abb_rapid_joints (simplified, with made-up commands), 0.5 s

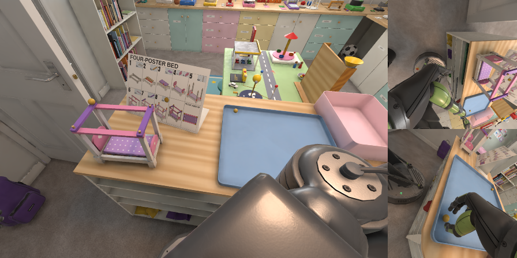R joints 87 145 -126 75 141 -72 -124, -89 -585 46, 0 1 -100, 85 52 0, 32, tips 16 23 124, 24 70 125, 6 70 125, -10 40 66, -21 39 60. L joints -48 111 32 97 148 -61 81, 428 266 247, -7 -98 -18, -15 -17 97, 96, tips 15 12 123, 21 -106 124, 4 -106 125, -13 -107 122, -28 -104 102. Torso joints 447. Base. Head -37 49. Camera 80 -47 612, 52 -39 -76, -61 -80 0
T_ROB_R: MoveAbsJ [86.9,144.9,-125.9,75.1,141.3,-71.6,-124.1], v10, fine, tool0;
T_ROB_R: g_MoveTo 31.6;
T_ROB_R: Set_thumb [15.5,23.3,124.3];
T_ROB_R: Set_index [23.9,69.6,125.1];
T_ROB_R: Set_middle [6.0,70.1,125.2];
T_ROB_R: Set_ring [-9.6,40.2,65.7];
T_ROB_R: Set_little [-21.2,38.6,59.7];
T_ROB_L: MoveAbsJ [-48.5,110.7,32.3,97.1,148.4,-61.5,80.7], v10, fine, tool0;
T_ROB_L: g_MoveTo 96.0;
T_ROB_L: Set_thumb [15.0,12.0,123.1];
T_ROB_L: Set_index [21.1,-105.7,124.2];
T_ROB_L: Set_middle [4.0,-106.2,125.3];
T_ROB_L: Set_ring [-12.6,-106.9,121.5];
T_ROB_L: Set_little [-28.1,-104.4,102.2];
Set_torso [446.8];
Set_base [0.0,0.0,0.0];
Set_head [-37.3,49.5];

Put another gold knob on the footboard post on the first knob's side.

T_ROB_R: MoveAbsJ [88.3,144.1,-128.0,73.8,141.6,-70.7,-125.2], v30, fine, tool0;
T_ROB_R: g_MoveTo 31.5;
T_ROB_R: Set_thumb [15.5,23.4,124.3];
T_ROB_R: Set_index [24.0,70.0,125.6];
T_ROB_R: Set_middle [5.8,69.5,125.5];
T_ROB_R: Set_ring [-9.7,40.8,65.1];
T_ROB_R: Set_little [-20.6,38.7,59.0];
T_ROB_L: MoveAbsJ [-48.3,110.7,32.3,97.1,148.4,-61.6,80.9], v10, fine, tool0;
Set_torso [445.4];
